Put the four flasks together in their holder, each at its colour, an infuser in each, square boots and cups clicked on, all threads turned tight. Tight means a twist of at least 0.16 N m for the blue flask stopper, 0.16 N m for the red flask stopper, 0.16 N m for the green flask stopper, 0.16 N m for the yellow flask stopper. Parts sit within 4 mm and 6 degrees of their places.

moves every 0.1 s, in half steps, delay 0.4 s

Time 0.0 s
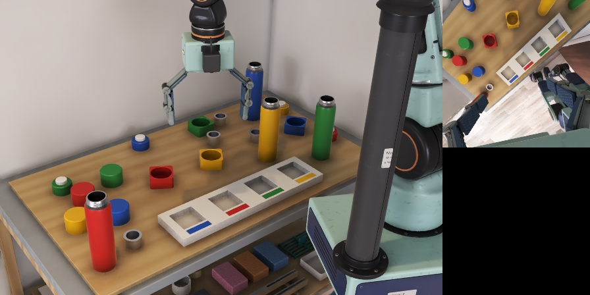C531 R496646518500600500598500518138e570539486

hold
B501501504
B503502516
B505504531
B508506544
B510507556
B511508565
B512509569
B512510571
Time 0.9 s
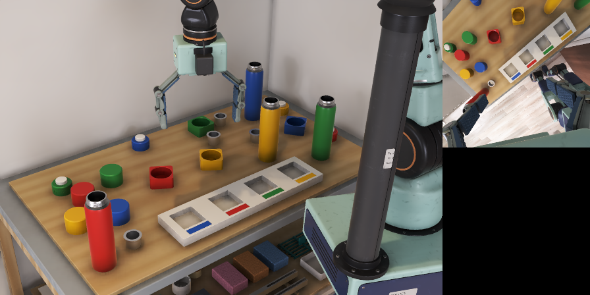C531 R491646514500600500597500524138e567539486

B512510569
B510509562
B509507553
B507505542
B505503527
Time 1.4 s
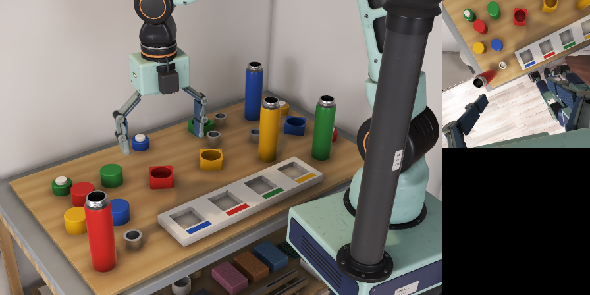C531 R473646492501600500588500548138e555539484

B502502513
hold
hold
hold
hold
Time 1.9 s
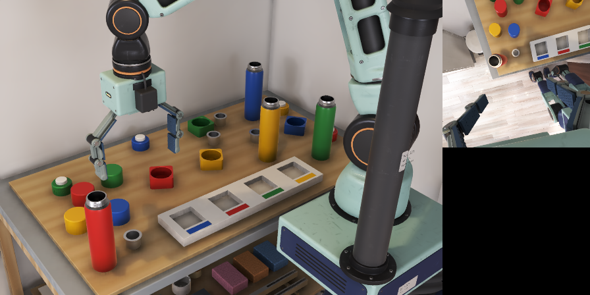C531 R465646476501600500579500562138e546539481

hold
R513500522500498500460
R526500546500496500460
R543502572498494499460
R556508594499490497460
R561510604499488497460
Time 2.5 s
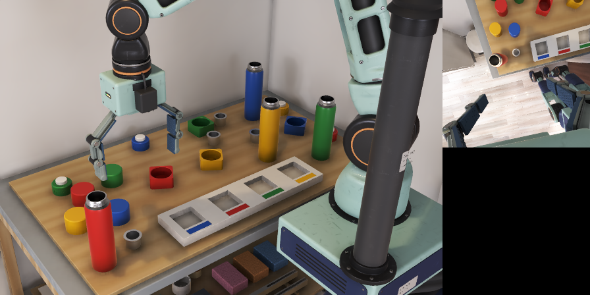C531 R465646476500600500579500562138e546539481

R563510608499486497468
R563508608500486496500
R562508607500484496500
R561508609500484496500
R562508607500484496500
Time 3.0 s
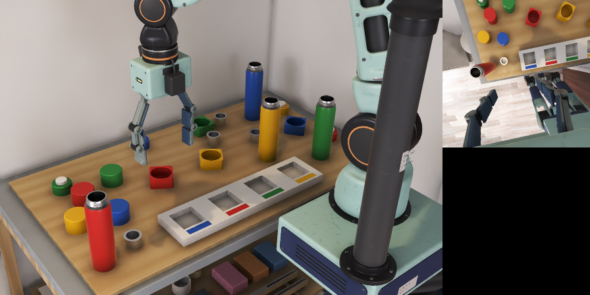C531 R477647496502600499574500567092e554537481

R560508606500482496500
R562506607499482497500
R563506608498482496500
R562504610499482495500
R562504610500482496500
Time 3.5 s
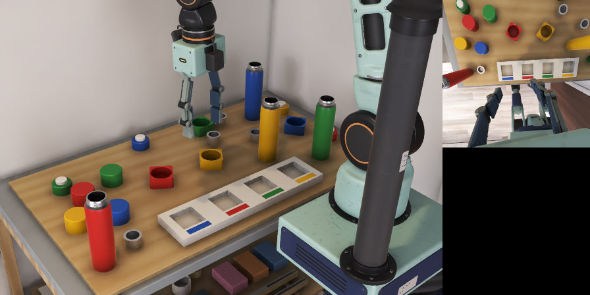C531 R495649526505600498563499578075e557537485

R560506606500482496500
R562506607499484497500
R561510609499484497500e509526566
R561512609499484497500
R559514608499484497500
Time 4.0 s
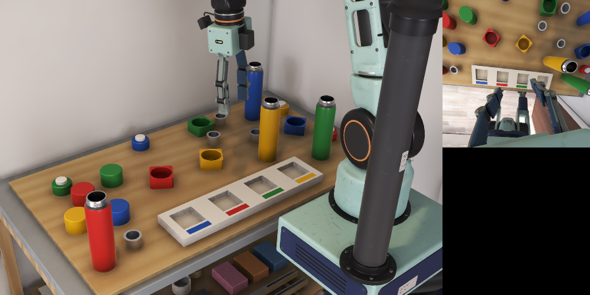C531 R512651556508600496549499587075e557540498

R559516608500486496500
R559518608499488497500
R559522608501488498500
R557530607501490498500
R555546598501494498500
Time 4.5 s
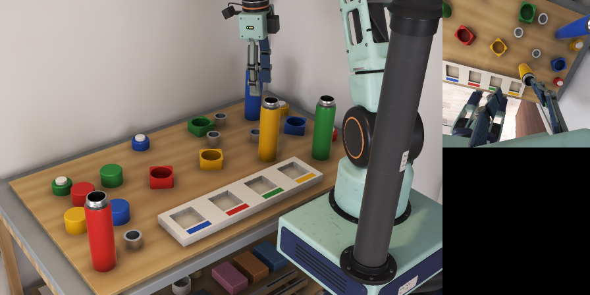C531 R529654586511599495534501594075e559549517

R552564592
R545582576
R538598560
R528608543
R520610526
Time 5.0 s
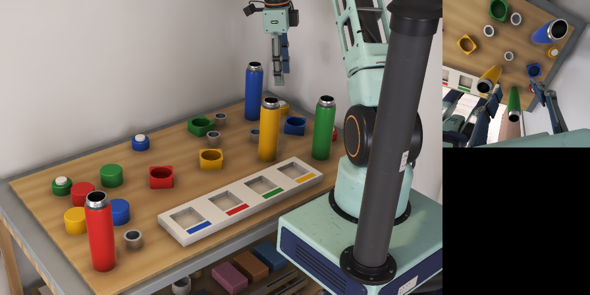C531 R545662615514599495525502597075e561565538

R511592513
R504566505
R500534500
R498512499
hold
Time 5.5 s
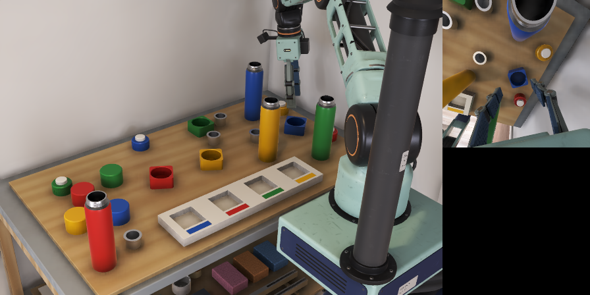C531 R556689629514599494525502597075e563587552

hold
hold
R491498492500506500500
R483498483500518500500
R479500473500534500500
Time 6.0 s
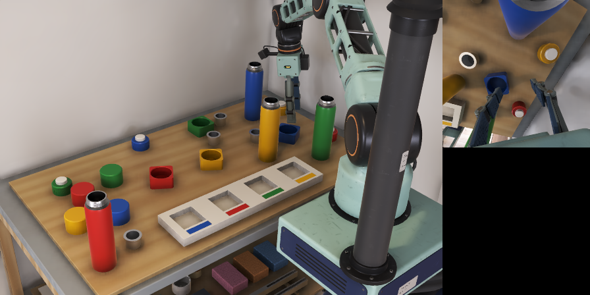C531 R556698630514599496525501597075e563591554

R481500470500544500500
R489500472501540498500
R495502474500530500500
R500502484500518500500
hold
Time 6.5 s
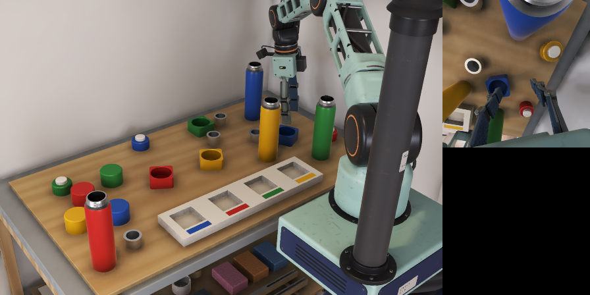C531 R553698626513599494539501592075e561589553

hold
R496492495500492500500
R493484489500480500500
R486490480500462500500
R483506474498446499500
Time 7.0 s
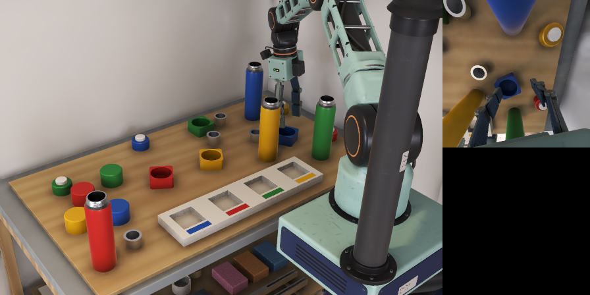C531 R552698621512599492559499580075e560585551

R483514474498450499500
R485512479498464499500
R491506488498480499500
hold
hold
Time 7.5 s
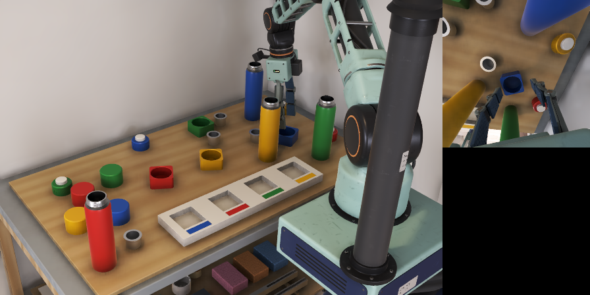C531 R549697617514599495536500593075e559580548

R500500500499500502500
hold
hold
R503496502500514500500
R507494504502528501500
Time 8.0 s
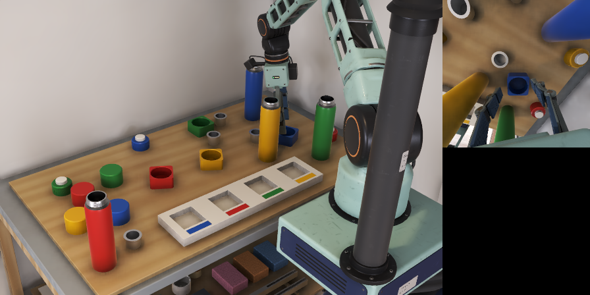C531 R547698614515599497519501598075e559578547

R506498506502532501500
R506504506501532498500
R504506505500520500500
hold
hold
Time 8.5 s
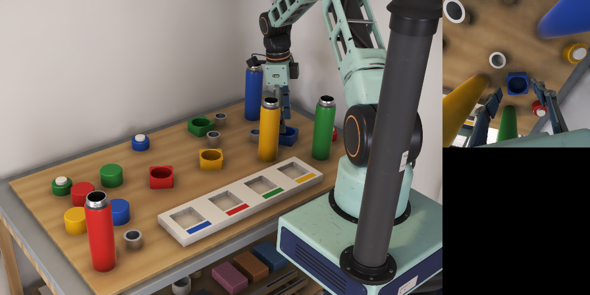C531 R548698614514599495528501596075e559579547

hold
R501514498501502498500
R505528496501506498500
R505532496
R505524499
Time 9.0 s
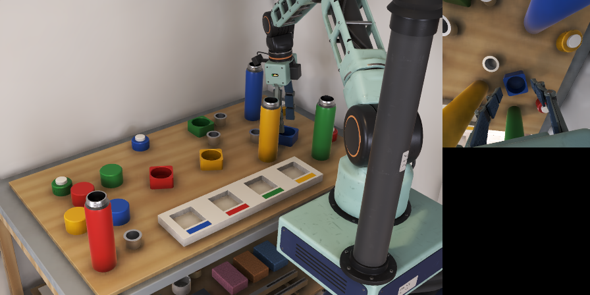C531 R549698615513599494543500590075e559580548

R503514499
hold
hold
hold
R500498500500500500478
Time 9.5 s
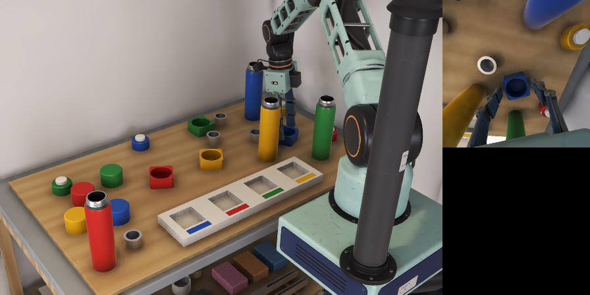C531 R549704615513599494545500589075e558583549

hold
R500500500
hold
hold
hold
R500488500
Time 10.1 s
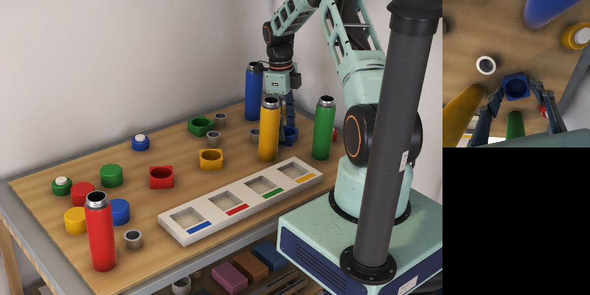C531 R549705615513599494545500589064e558583549

R500464500500500500490
R489442498500502500500
R472428497500504500500
R443438494500508500500
R413462490501510498500
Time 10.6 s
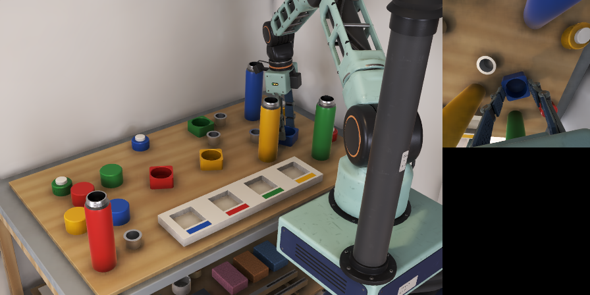C531 R549704615513599494545500589059e559582549

R392490482503512499500
R388508470503512499500
R394512451504512500500
R410510425504514500500
R429504401503516502500
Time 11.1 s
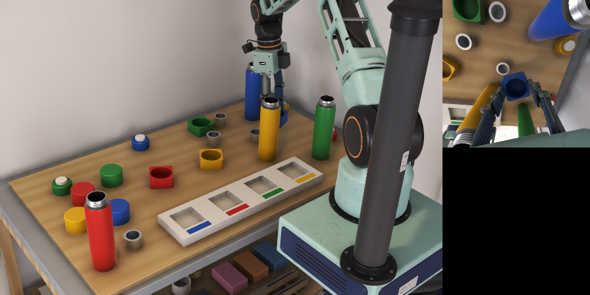C531 R537689613513599494550499587058e553576544

R450500389503514502500e484444446
R463498382503514502500
R471496382502516501500
R470496379502516501500
R469498381502514501500
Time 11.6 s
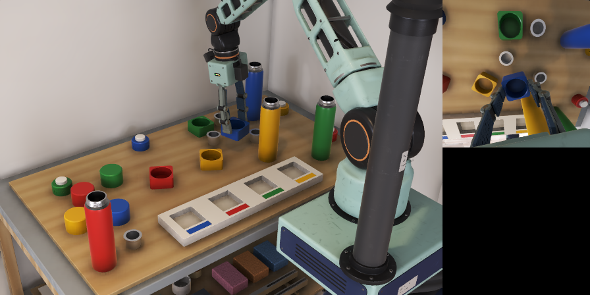C531 R511691597513599496561495579058e539572536

R468500383502514501500
R465502383502512501500
R462502384503512499500
R458504384500512500500
R456506387500508500500
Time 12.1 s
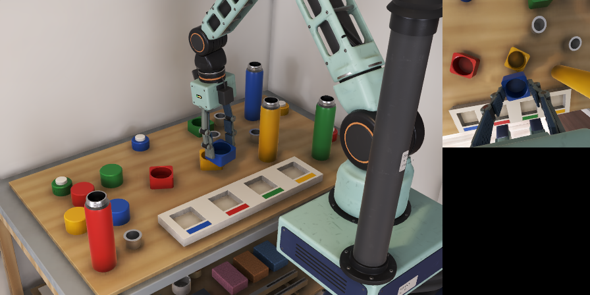C531 R502690564511599499571493570058e536557518

R456508390500504500500
R463510403
R474514431
R484512460
R493506484
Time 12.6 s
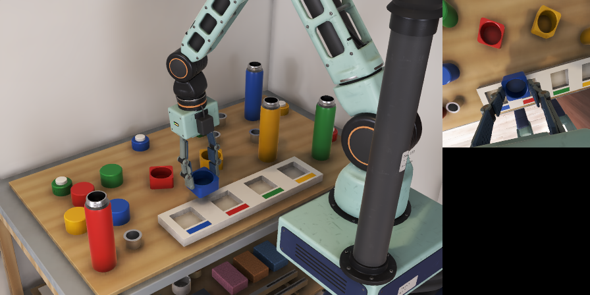C531 R491691532511599501578491562058e530551502

hold
hold
hold
hold
R499514502502500501500
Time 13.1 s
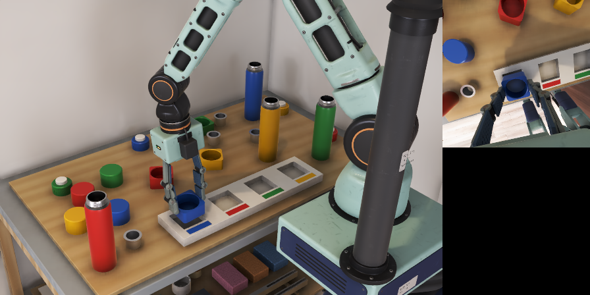C531 R485694515511599501579491561058e525552495

R499526502
R498524499502500501500
R499512495499500502500
R501508498492500502500
R500512507484500504500
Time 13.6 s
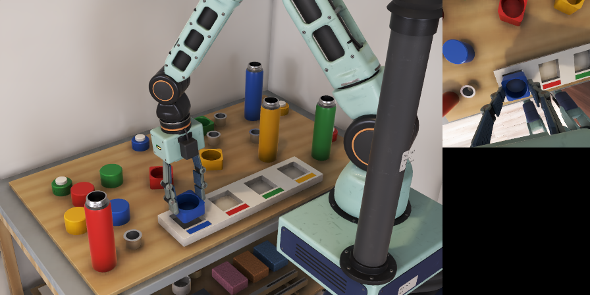C531 R485695516511599501579491561058e524552495

R500518507482500503500
R501518505487500502500
hold
R500502500
hold
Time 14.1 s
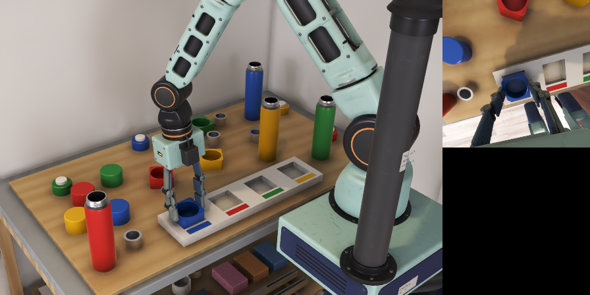C531 R484699516509599495579496561058e523555501

hold
R500502500500502500516
hold
hold
hold
